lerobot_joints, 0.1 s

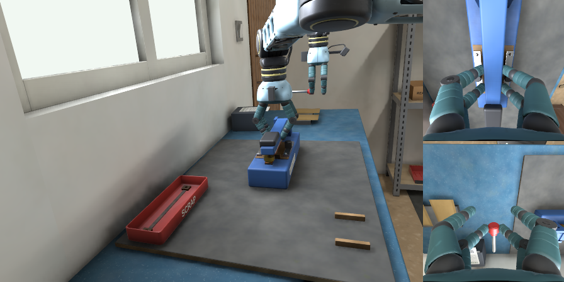R joints 124 36 -127 102 -66 70 128, 483 -162 164, 0 0 -100, -24 97 0, 57, tips 19 -37 131, 19 37 131, -19 16 131, -19 -16 131. L joints 99 40 -107 97 -85 78 -111, 496 165 107, 0 0 -100, -97 -24 0, 23, tips 19 19 130, 19 -20 131, -19 -20 131, -19 19 130. Torso joints 683. Base. Camera 195 865 336, 56 -77 -30, -82 -56 -10
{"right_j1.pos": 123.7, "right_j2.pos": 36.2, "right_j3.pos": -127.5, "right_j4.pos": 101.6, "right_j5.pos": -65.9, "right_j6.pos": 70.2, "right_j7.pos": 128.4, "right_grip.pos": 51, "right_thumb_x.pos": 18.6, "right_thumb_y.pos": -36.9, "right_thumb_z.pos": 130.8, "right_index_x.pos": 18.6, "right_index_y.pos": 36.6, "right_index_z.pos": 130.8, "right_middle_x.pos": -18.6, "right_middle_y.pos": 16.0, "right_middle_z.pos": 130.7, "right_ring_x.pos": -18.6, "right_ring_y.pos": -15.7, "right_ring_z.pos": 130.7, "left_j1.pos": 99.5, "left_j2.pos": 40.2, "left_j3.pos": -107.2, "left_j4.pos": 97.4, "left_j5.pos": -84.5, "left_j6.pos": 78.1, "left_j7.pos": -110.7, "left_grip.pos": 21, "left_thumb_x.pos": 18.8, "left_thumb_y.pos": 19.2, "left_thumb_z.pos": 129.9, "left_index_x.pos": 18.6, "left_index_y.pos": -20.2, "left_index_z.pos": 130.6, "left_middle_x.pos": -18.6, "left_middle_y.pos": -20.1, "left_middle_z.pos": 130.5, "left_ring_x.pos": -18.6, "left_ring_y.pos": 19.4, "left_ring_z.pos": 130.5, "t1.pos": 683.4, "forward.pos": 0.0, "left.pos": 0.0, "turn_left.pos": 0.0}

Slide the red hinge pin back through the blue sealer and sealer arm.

{"right_j1.pos": 123.6, "right_j2.pos": 35.4, "right_j3.pos": -127.2, "right_j4.pos": 102.0, "right_j5.pos": -65.8, "right_j6.pos": 69.8, "right_j7.pos": 129.5, "right_grip.pos": 52, "right_thumb_x.pos": 18.6, "right_thumb_y.pos": -37.0, "right_thumb_z.pos": 130.9, "right_index_x.pos": 18.6, "right_index_y.pos": 36.9, "right_index_z.pos": 130.8, "right_middle_x.pos": -18.6, "right_middle_y.pos": -1.0, "right_middle_z.pos": 124.1, "right_ring_x.pos": -18.6, "right_ring_y.pos": 1.3, "right_ring_z.pos": 123.5, "left_j1.pos": 99.5, "left_j2.pos": 40.2, "left_j3.pos": -107.1, "left_j4.pos": 97.5, "left_j5.pos": -84.5, "left_j6.pos": 78.1, "left_j7.pos": -110.7, "left_grip.pos": 8, "left_thumb_x.pos": 18.9, "left_thumb_y.pos": 2.2, "left_thumb_z.pos": 122.9, "left_index_x.pos": 18.6, "left_index_y.pos": 7.8, "left_index_z.pos": 116.3, "left_middle_x.pos": -18.6, "left_middle_y.pos": 7.9, "left_middle_z.pos": 116.2, "left_ring_x.pos": -18.6, "left_ring_y.pos": -8.3, "left_ring_z.pos": 116.3, "t1.pos": 683.5, "forward.pos": 0.1, "left.pos": 0.1, "turn_left.pos": 0.0}
